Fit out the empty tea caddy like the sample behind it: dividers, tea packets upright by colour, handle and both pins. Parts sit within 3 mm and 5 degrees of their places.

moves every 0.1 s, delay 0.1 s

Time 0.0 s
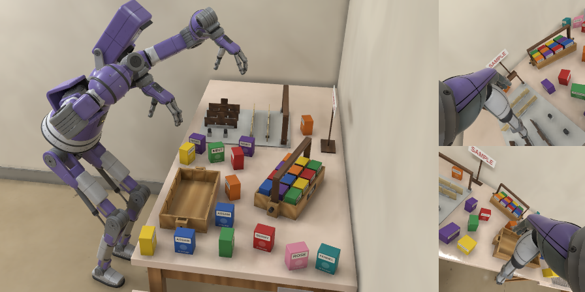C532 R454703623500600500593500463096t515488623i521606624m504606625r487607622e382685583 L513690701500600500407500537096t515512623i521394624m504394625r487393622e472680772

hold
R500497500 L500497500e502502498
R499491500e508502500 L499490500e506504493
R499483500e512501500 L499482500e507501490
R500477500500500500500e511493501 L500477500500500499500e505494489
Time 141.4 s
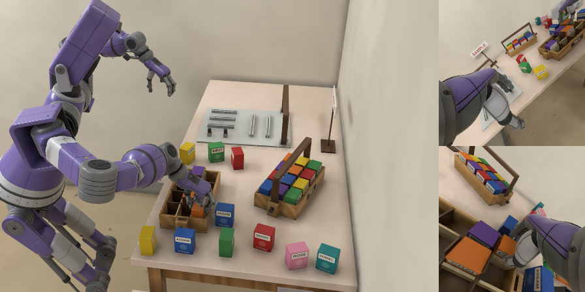C532 R487747550500600501598500482034t515521624i524570625m507570626r490543555e426677490 L442710693500600500406500535074t515498624i523409625m506409625r490460566e350676722

hold
R500500500
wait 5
R500501499t501516496i499491498m499493498
Rt500506499i500497499m500497499
Rt500499500i500501500m500501500
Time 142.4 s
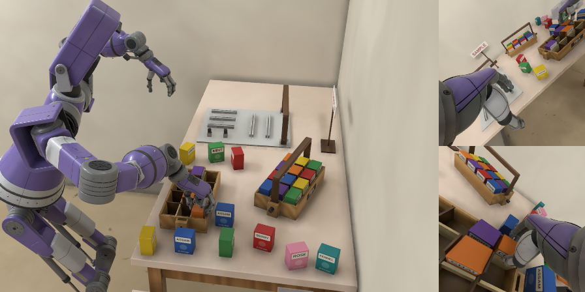C532 R487747550500600501598500482035t515520624i524571625m507571626r490543555e426677490 L442710693500600500406500535074t515498624i523409625m506409625r490460566e350676722

Rt500499500
R500500500t500499500i500502500m500502500
R500497500t500498500i500502500m500502500
R500489500t500496500i500506500m500506500r500499501
R500481499t500490500i500510500m500510500r500498505
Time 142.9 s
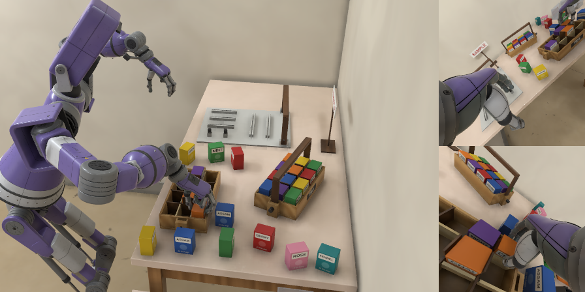C532 R487745550500600501598500482042t515517624i524574625m507574626r490543555e426677490 L442710693500600500406500535074t515498624i523409625m506409625r490460566e350676722

R498477495t500487500i500514500m500514500r500497506
R495478488t500484500i500517500m500516500r500497507
R491482475t500483500i500515500m500518500r500499506
R487488464500501501500i500512500
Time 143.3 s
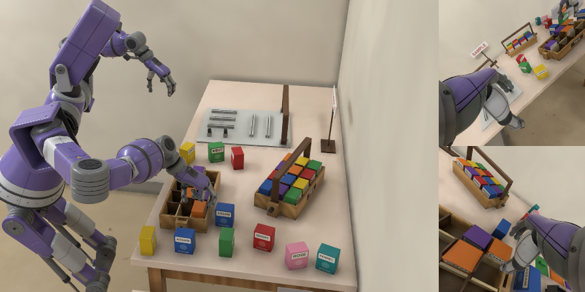C532 R485737546500600501598500482073t515503625i524591626m507590626r490540562e422675487 L442710693500600500406500535074t515498624i523409625m506409625r490460566e350676722

R484494458i500507500
R484499456500501500500r500500501
R486507461
R488513469499501500500
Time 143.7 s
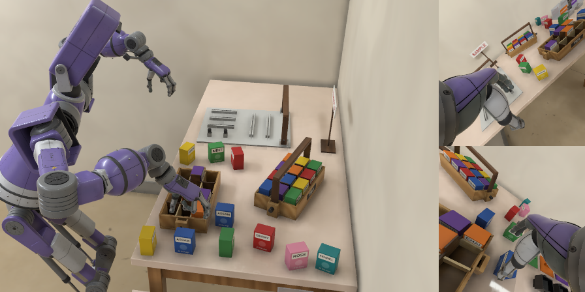C532 R479735528500600501598500481092t515493624i524600626m507600626r490540565e405678478 L442710693500600500406500535074t515498624i523409625m506409625r490460566e350676722

R493517480
R497517491500501500500
R499511497
hold
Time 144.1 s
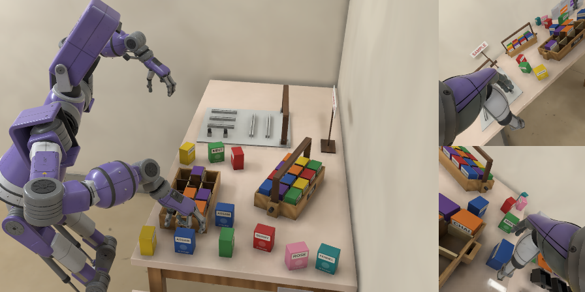C532 R476742521500600501598500480092t515493624i524600626m507600626r490540566e396681475 L442710693500600500406500535074t515498624i523409625m506409625r490460566e350676722

hold
hold
R500507501t500505500i500495500m499496500
R500514501t500511500i500490500m499490500
R500516500t500511500i500490500m500489500
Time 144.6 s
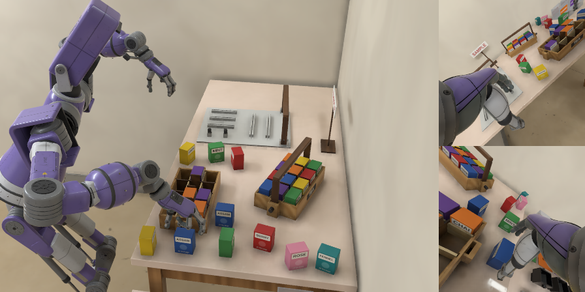C532 R476743521500600501598500480090t515494625i524599626m507600626r490540566e396682475 L442710693500600500406500535074t515498624i523409625m506409625r490460566e350676722

R500514500t500510500i500490500m500489500
R500509500t500510500i500490500m500488500
Rt500511500i500490500m500488500
R500501500i500492500m500495500
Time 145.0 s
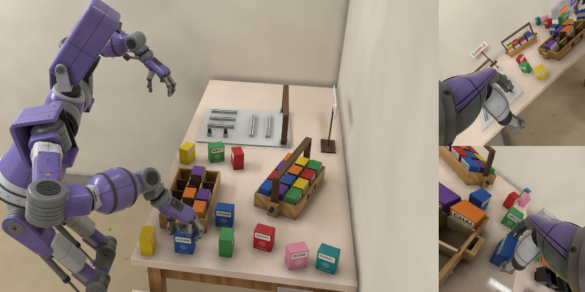C532 R476749521500600501598500480059t515509625i524584626m506583626r490540566e397683476 L442710693500600500406500535074t515498624i523409625m506409625r490460566e350676722

Rt500497500
Rt500503500i499499500m500497499
Rt500511499i499495499m500493498r500501498
Rt501521497i499493498m500490497r500500497
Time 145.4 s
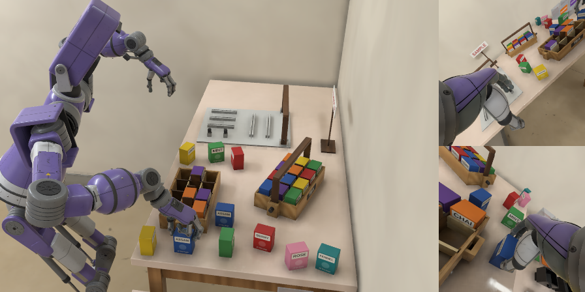C532 R476749521500600501598500480056t515510625i524580626m506580626r490540566e397683476 L442710693500600500406500535074t515498624i523409625m506409625r490460566e350676722

Rt501521497i499492499m500490498
R500497501500499500500t501522497i499490499m500488498r500500497
R501484501500494500500i499489499r500500497
R501469503500488500500t501520497
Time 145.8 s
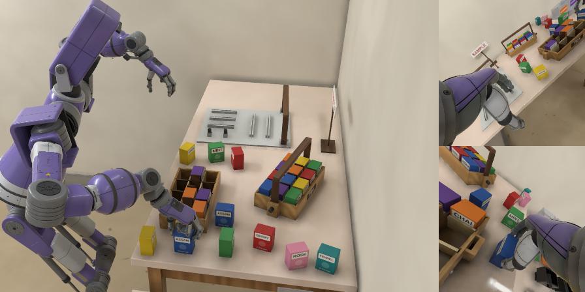C532 R476749521500600501598501480052t515513624i523580625m506580625r490540562e397683476 L442710693500600500406500535074t515498624i523409625m506409625r490460566e350676722

R502458510500481500500r500501497
R504452518500476500500
R507457528500475500500e512486503 Le500501500
R510464537500475500500t501521497r500501498e523482507
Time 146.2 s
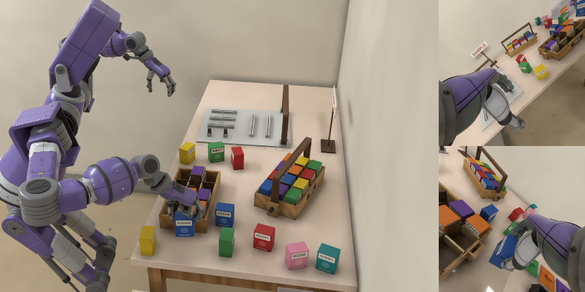C532 R477732525500600500600500506052t515512625i523579625m507579625r490541559e395681475 L442710693500600500406500535074t515498624i523409625m506409625r490460566e350676722

R511473544500475500500e530481511
R512482550500475500500
R512489552500475500500i500490499r500501498
R513494553501475500500
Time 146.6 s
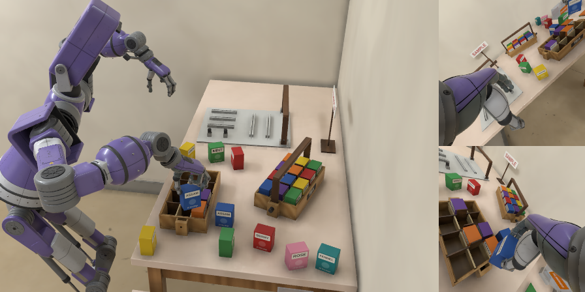C532 R481720544500600500590501543052t515512625i523579625m507579625r490542557e407673479 L442710693500600500406500535074t515498624i523409625m506409625r490460566e350676722

R513499553501475500500e540487526
R513502554500474500500
R513504552500475499500
R512506554501474499500
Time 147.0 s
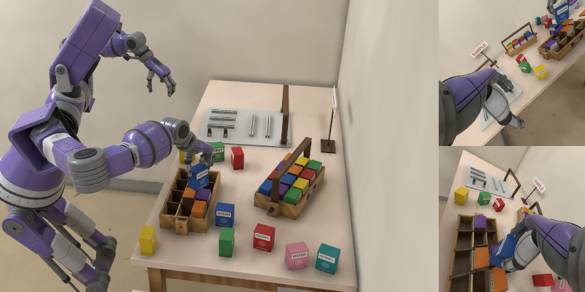C532 R487719567499600499568501573052t515512625i524579625m507579626r490543555e425667491 L442710693500600500406500535074t515498624i523409625m506409625r490460566e350676722

R512509553501475500500
R512512551500475500500e536511542
R511515543500478499500e529512539
R509519535501481499500e523517534
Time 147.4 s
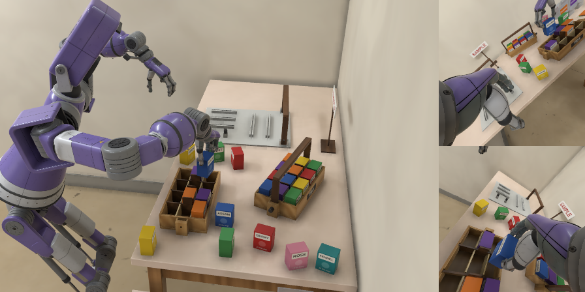C532 R492723590499600499536501593052t515512625i524579625m507579626r490543555e442670507 L442710693500600500406500535074t515498624i523409625m506409625r490460566e350676722

R505522520501487500500e514516522
R502521507500494500500
R500513500
hold
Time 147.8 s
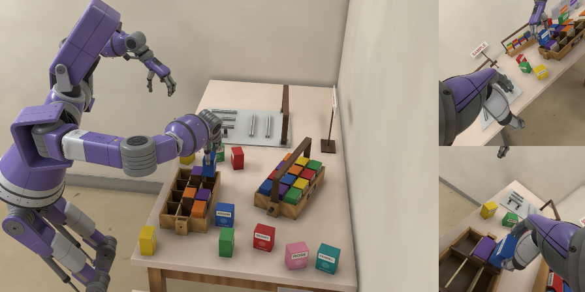C532 R494732600499600499516501599052t515512625i524579625m507579626r490543555e448677518 L442710693500600500406500535074t515498624i523409625m506409625r490460566e350676722

R500500500501500499500
hold
R500500500500500500500
hold
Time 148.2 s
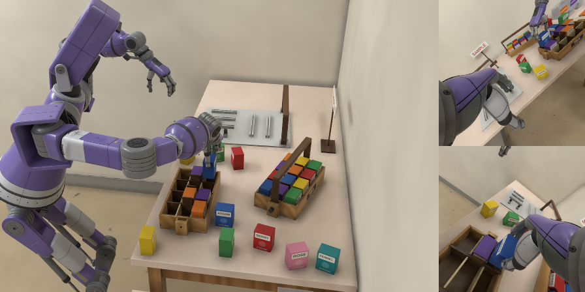C532 R494732600500600500516500599052t515512625i524579625m507579626r490543555e448677517 L442710693500600500406500535074t515498624i523409625m506409625r490460566e350676722

R500501499
R501503499
R501504499
R501504499
R501505499500500499500
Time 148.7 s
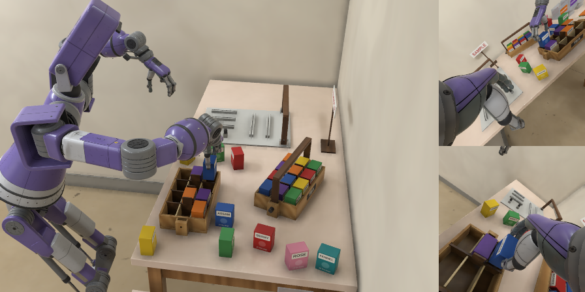C532 R495734599500600500516500599052t515512625i524579625m507579626r490543555e448678517 L442710693500600500406500535074t515498624i523409625m506409625r490460566e350676722

R500506500
R500506500
R500505500
R500505500
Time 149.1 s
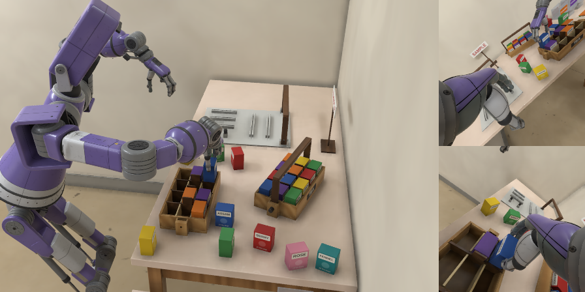C532 R495736599501600500516500599052t515512625i524579625m507579626r490543555e448679517 L442710693500600500406500535074t515498624i523409625m506409625r490460566e350676722

R500506500
R500506500
R500505500
R500505500
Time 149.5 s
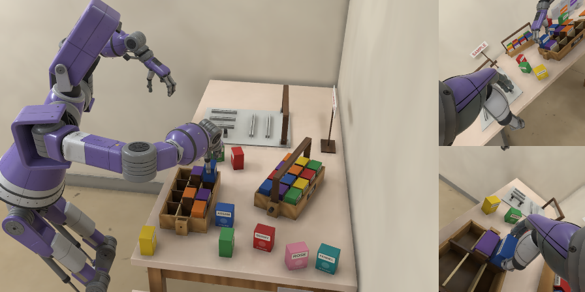C532 R495739599501600500516500599052t515512625i524579625m507579626r490543555e448680517 L442710693500600500406500535074t515498624i523409625m506409625r490460566e350676722

R500506500
R500506500
R500506500
R500505500
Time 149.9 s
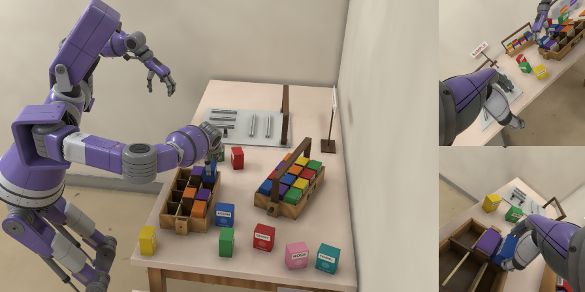C532 R495741599501600500516500599052t515512625i524579625m507579626r490543555e448682517 L442710693500600500406500535074t515498624i523409625m506409625r490460566e350676722

R500505500
R500505500
R500506500
R500506500
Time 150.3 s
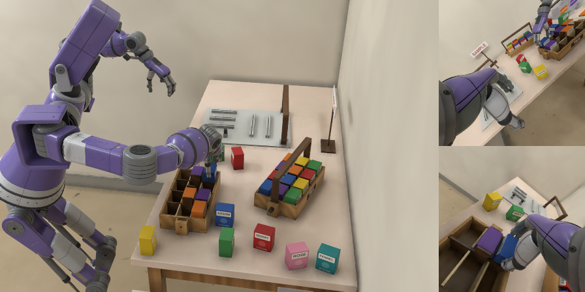C532 R495743599501600500516500599052t515512625i524579625m507579626r490543555e448683518 L442710693500600500406500535074t515498624i523409625m506409625r490460566e350676722

R500506500
R500506500
R500505500
R500505500
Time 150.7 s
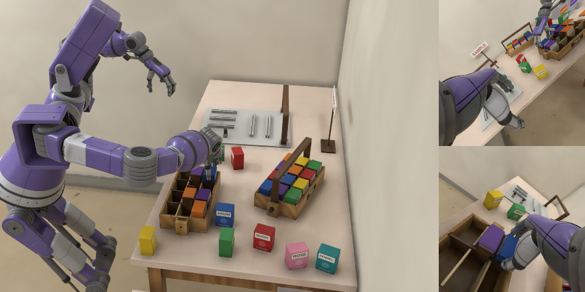C532 R495746599501600500516500599052t515512625i524579625m507579626r490543555e448685518 L442710693500600500406500535074t515498624i523409625m506409625r490460566e350676722

R500505500
hold
R500500500
hold
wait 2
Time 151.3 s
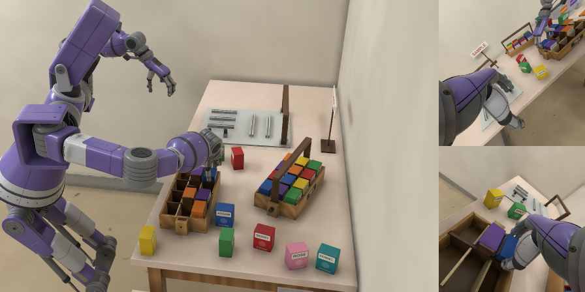C532 R495747599501600500516500599052t515512625i524579625m507579625r490543555e448685518 L442710693500600500406500535074t515498624i523409625m506409625r490460566e350676722

Rt502521497m499488497
hold
Rt502519497i499491499m499490498
Rt501509499i500496499m500495499 L508502494500498500500
R500501500t499500500i500501500m501500500 L520506486500496500500
Rt499499500m500501500 L531510478500495500500
Rt499499500i500502500m500502500 L539511473500493500500
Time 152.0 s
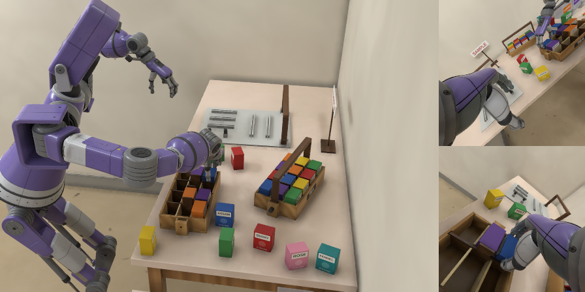C532 R495747599501600500516500599055t516510624i524580625m507580625r490543555e448686518 L447712689499600500405499531074t515498624i523409625m506409625r490460566e359677724

R500500500t500499500i500502500m500502500 L542512470500492500500
R500499500t500497500i500504500m500504500 L542513469500492499500
R500491500t500491500i500509500m500510500r500498505 L541512470500492499500
R500481500t500487500i500514500m500514500r500499505 L541512470500492499500
